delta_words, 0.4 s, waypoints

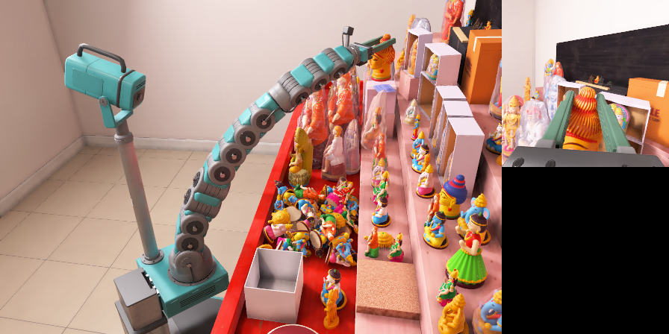R 425 386 1459, 86 -14 49, 49 0 -87, 37. Camera 851, -4 50 87, 100 7 0

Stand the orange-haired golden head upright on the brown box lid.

R left 39 up 18 near 143 cw 14 tipleft 1 close 36
